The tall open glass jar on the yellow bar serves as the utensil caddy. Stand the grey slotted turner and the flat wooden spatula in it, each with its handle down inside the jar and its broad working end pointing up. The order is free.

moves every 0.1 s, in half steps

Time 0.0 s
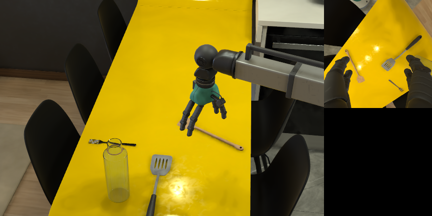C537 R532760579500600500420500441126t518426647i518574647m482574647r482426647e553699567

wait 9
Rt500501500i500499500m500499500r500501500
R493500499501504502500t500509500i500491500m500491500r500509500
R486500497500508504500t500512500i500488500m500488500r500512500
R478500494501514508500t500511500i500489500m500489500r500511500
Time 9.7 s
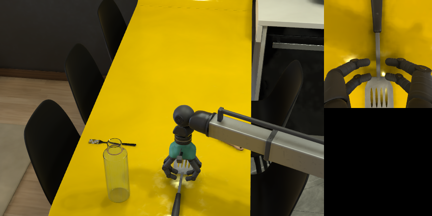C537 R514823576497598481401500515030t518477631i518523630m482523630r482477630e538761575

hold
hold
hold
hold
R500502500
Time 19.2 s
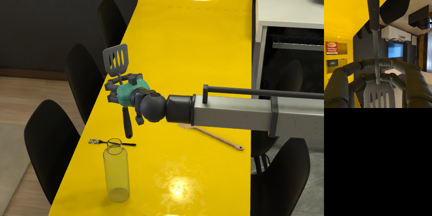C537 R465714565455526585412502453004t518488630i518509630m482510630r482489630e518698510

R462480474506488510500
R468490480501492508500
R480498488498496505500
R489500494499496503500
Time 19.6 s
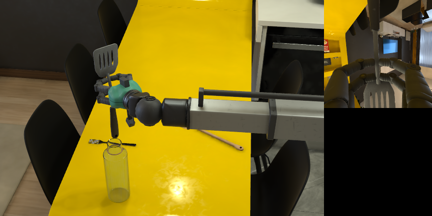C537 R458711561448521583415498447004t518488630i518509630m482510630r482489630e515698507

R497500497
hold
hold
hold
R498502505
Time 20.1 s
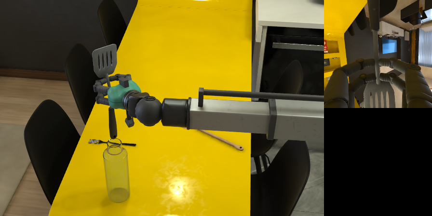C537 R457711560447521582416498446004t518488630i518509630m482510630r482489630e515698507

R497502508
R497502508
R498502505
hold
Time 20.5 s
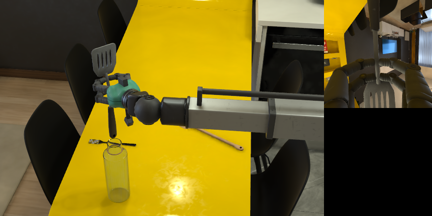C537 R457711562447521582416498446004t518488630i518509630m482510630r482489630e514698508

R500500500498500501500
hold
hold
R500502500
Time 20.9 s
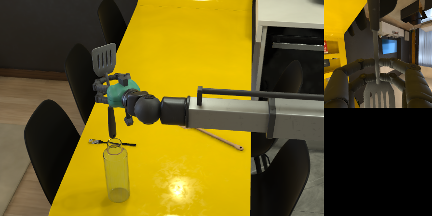C537 R457711562447522582416497446004t518488630i518509630m482510630r482489630e514698508

R500506500e497508499
R500516500e497518499
R500528500e497530499
R500540500e497536499
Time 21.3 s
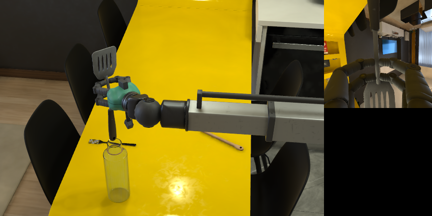C537 R457714562447522582416497446004t518488630i518509630m482510630r482489630e514701508

R500548500e498542501
R500556500e496544501
R500554500e498544501
R500550500e498542501
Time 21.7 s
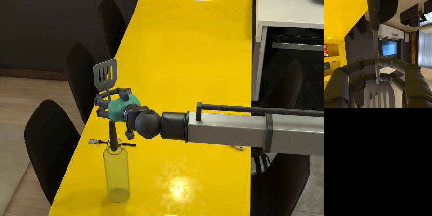C537 R457725562447523582416497446004t518488630i518509630m482510630r482489630e514711508

R500548500e497542499
R500546500e497542499
R500548500e498542501
R500548500e498542501
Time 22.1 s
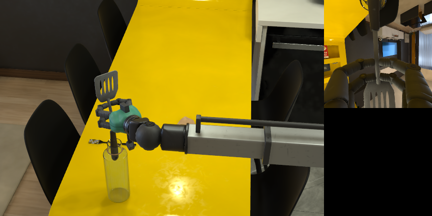C537 R457735562447523582416497446004t518488630i518509630m482510630r482489630e514721509

R500550500e498542501
R500548500e497542499
R500548500e497542499
R500548500e499542498
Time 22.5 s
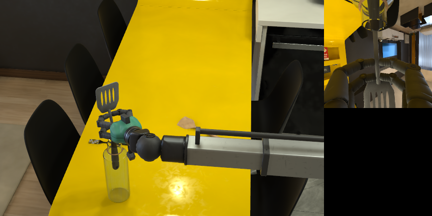C537 R457745562447523582416497446004t518488630i518509630m482510630r482489630e514731509

R500548500e499542498
R500548500e499542498
R500542500e499542498
R500532500e499540498
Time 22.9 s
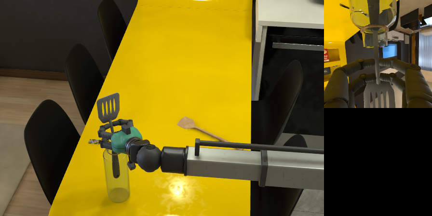C537 R457755562447523582416497446004t518488630i518509630m482510630r482489630e514741508

R500520500e499526498
hold
hold
hold
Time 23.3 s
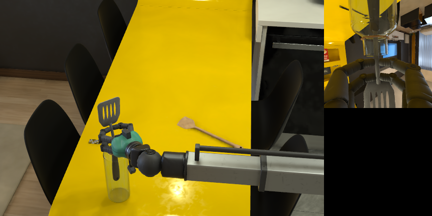C537 R457757562447522582416497446004t518488630i518509630m482510630r482489630e514744508

hold
Rt500494502i500504503
Rt500493503i500504502m500495498r500505498
Rt500492503i500505503
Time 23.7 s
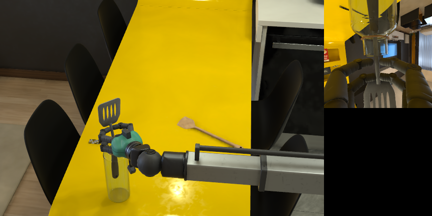C537 R457758562447522582416497446012t518483632i518511632m482510630r482489630e514744508

Rt500492502i500505503
Rt500493501i500505502
Rt500495501i500505502
Ri500505502m500496498r500504498
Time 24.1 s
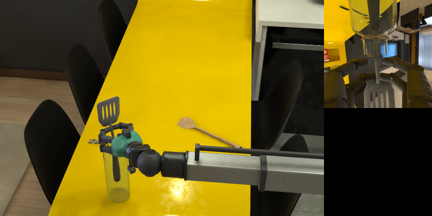C537 R457758562447522582416497446026t518475634i518517635m482510631r482489631e514744508

Rt500497504i500505502
Ri500505502
Rt500497504i500505502
Rt500496503i500505502
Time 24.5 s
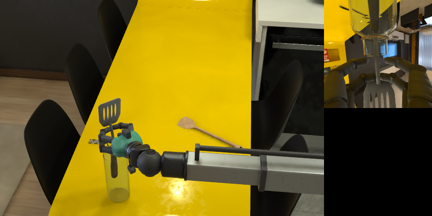C537 R457758562447522582416497446035t518472638i518522637m482510631r482489631e514744508

Rt500495503i500505501m500497498r500503498
Rt500490503i500498501
Rt500494502i500505501
Rt500495503
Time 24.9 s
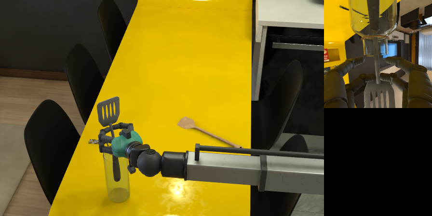C537 R457758562447522582416497446047t518463641i518526638m482510630r482489630e514744508

Rt500496503i500505502
Rt500495502i500505501
Rt500494502i500505501
Rt500494502i500506501
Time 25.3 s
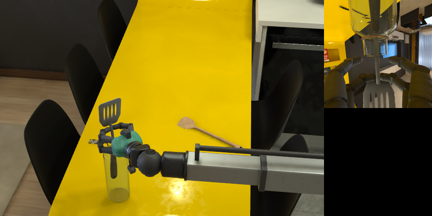C537 R457758562447522582416497446059t518457645i518532640m482510630r482489630e514744508

Rt500494502i500506501
Rt500493501i500506501
Rt500493501i500506501
Rt500493501i500506501
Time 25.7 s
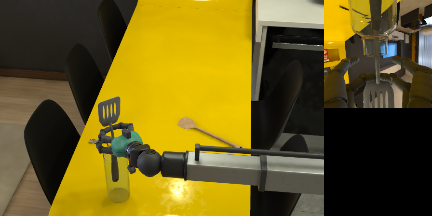C537 R457758562447522582416497446074t518448646i518539641m482510630r482489630e514744508

hold
hold
R500504500
R500518500e499518498
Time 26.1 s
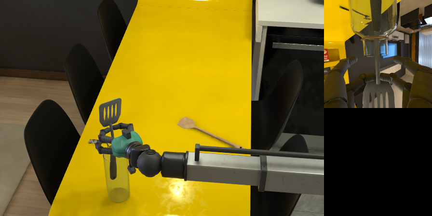C537 R457758562447522582416497446081t518445647i518542642m482510630r482489630e514744508

R500534500e499534498
R500544500e499542498
R500542500e499544498
R500532500e499532498
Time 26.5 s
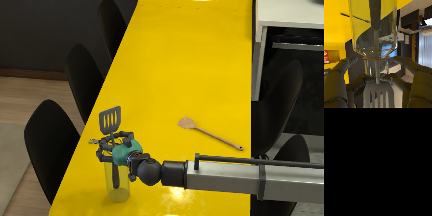C537 R457767562447522582416497446081t518445647i518542642m482510630r482489630e514753508

Re499516498
hold
R502498499
hold
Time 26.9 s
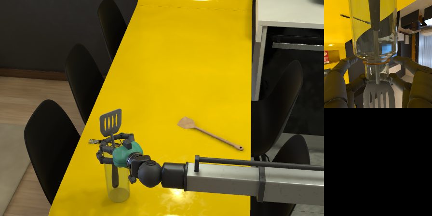C537 R457768562447522582416497446081t518445647i518542642m482510630r482489630e514754508

hold
Rt500495500i500504500m500498499r500502499
Rt500498500i500501500m500499500r500501500
Rt500500501i500500501m500501500r500499500
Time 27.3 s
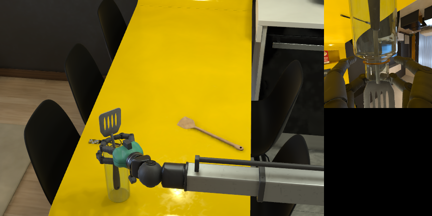C537 R457768562447522582416497446085t518442647i518544642m482511631r482488631e514754508

Rt500500501i500501503m500502500r500498500
Rt500499501i500503505m500503500r500497500
Ri500504504m500505500r500495500
Rt500492500i500512502m500518500r500482500
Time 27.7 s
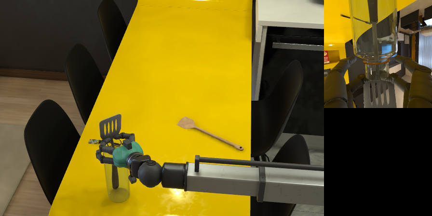C537 R457768562447522582416497446090t518442648i518547646m482514631r482484631e514754508

Rt500489500m500525508r500475510
Rt500488499m500525514r500472515
Rt500492499i500503500m500524513r500473513
Rt500497499m500522508
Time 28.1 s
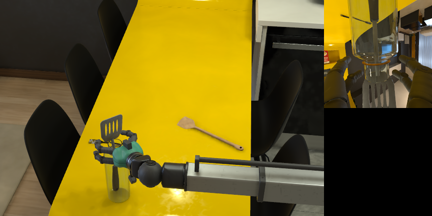C537 R457768562447522582416497446112t518428648i518557647m482545645r482452645e514754508

Rt500501499r500488502
R501500497t500504499r500494501
R507500486t500505499
R518500474t500506500
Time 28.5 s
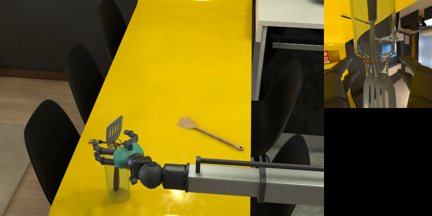C537 R458768560447522582416497446108t518433647i518557647m482556646r482443647e515754507

R526500462t500506500
R528500457t500506500
R523500465t500507500
R515500477
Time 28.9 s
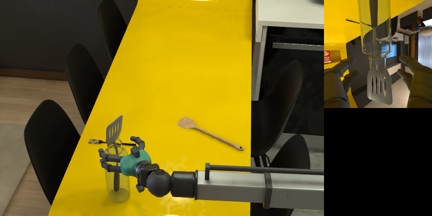C537 R463768552447522582416497446100t518441647i518557647m482556646r482443647e520754500

R506500489
Rt500502500
Rt500501500
hold
R503500501t500503500i500496500m500495500r500504500
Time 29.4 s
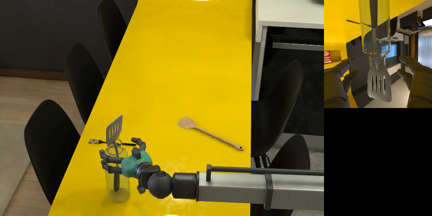C537 R464768551447522582416497446097t518443647i518557647m482556646r482443647e521754499

R513504499501498497500t500512500i500488500m500487500r500512500
R527508498500494494500i500488500m500487499
R548514500498490490500t500509500i500488496m500487494r500512496
R564522505496486484500t500504499i500488489m500487487r500512490
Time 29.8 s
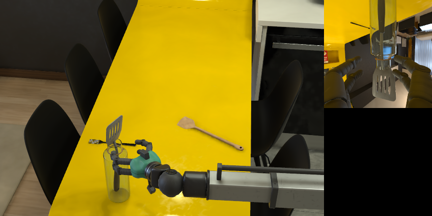C537 R472770551444526579419502442071t518455647i518543645m482540643r482457645e529754500

R577534515493484481500t500503498i500487485m500488486r500513485
R582542528489486478500t500505494i500489488m500490490r500511488
R576548545485488478500t500508490i500490493m500490495r500510493
R566552558481492480500t500512486i500491497r500509497
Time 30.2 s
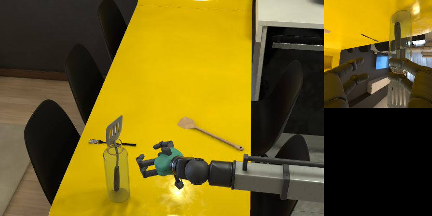C537 R488780559442542570426508433049t518463639i518528631m482527631r482472631e547754509

R553552569479496480500t500510490i500495500r500503499
R546552577477498481500t500508494i500496500m500497500r500504499
R537552582476500482500t500506498r500502500
R532550586476502484500t500497502m500499500r500501500
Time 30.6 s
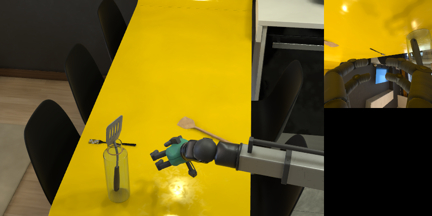C537 R498792576448560560428507431034t518474631i518523631m482523631r482476630e554754528

R527548588476502484500t500501499i500495498m500495498r500506498
R525544589476502482500t500504500i500499500m500500501r500501500
R525542591476502482500t500505498i500497499m500498499r500503499
R526540593476500482500t500504500i500502501m500502501r500498501
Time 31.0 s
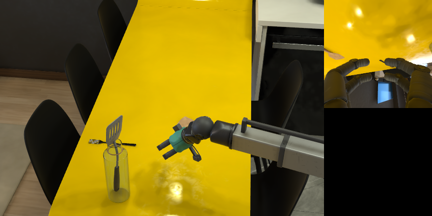C537 R504802596458577548428504431029t518476630i518521630m482521630r482479630e553754552

R529540594476500482500
R531536593477498479500
R534534592477496479500
R537530593477496479500
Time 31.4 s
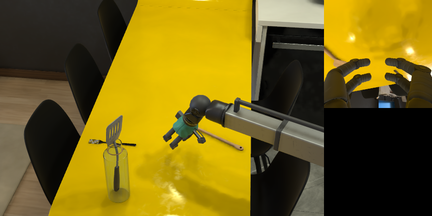C537 R511810616469590532430502429029t518477631i518523631m482522631r482477630e551755579

R543528593476496477500
R548522588476494477500
R554518586476492477500
R556514581478492477500
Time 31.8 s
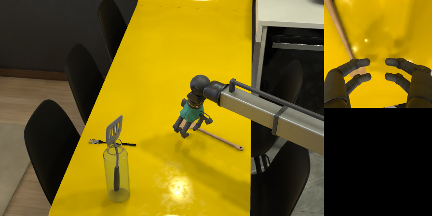C537 R523815635485598514434500425029t518477631i518523631m482522631r482477630e551755607

R553510569480492478500
R547506552484494481500
R537504539488496485500
R526502528491496488500
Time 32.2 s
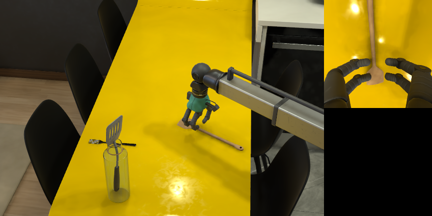C537 R532816646497600502438499422029t518477631i518523631m482522631r482477630e552755626

R518500519
R510500509499500496500
R505498502
hold
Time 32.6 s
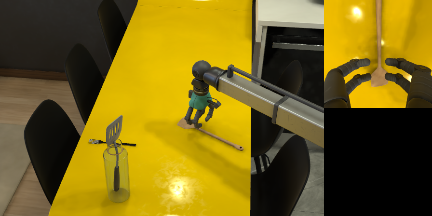C537 R535816648500600500438500422029t518477631i518523631m482522631r482477630e552755630

hold
hold
R500500496
R501500493
R502500495
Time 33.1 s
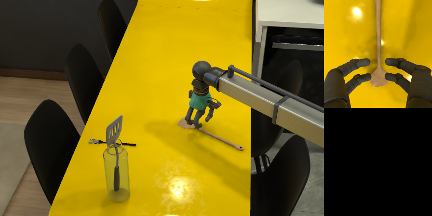C537 R535816647500600500438500422029t518477631i518523631m482522631r482477630e553754629

R503500497
R501500497
hold
hold
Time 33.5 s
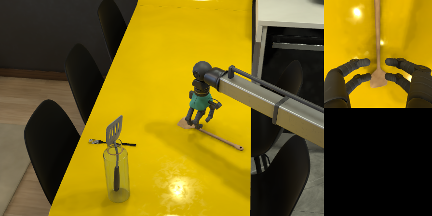C537 R535816647500600500438500422029t518477631i518523631m482522631r482477630e553754629

hold
R500506500
R500518500e498518501
R500534500e498532501
R500542500e498542501
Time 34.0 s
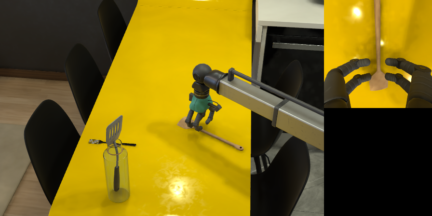C537 R535820646500600500438500422029t518477631i518523631m482522631r482477630e553758629

R500540500e498540501
R500526500e498526501
hold
R500500500
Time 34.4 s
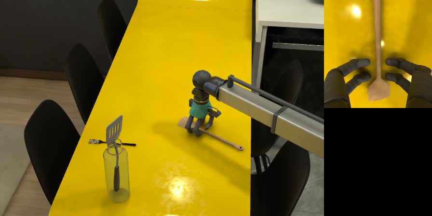C537 R535826646500600500438500422029t518477631i518523630m482522631r482477630e553764629

hold
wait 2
R500502500
R500504500
R500506500
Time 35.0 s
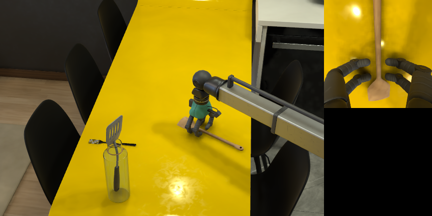C537 R535826646500600500438500422029t518477630i518523630m482523630r482477630e553764629

R500500500
Rm500501501
Rt500499501
Ri500501501
hold
Rt500505500i500495500m500495500r500505500
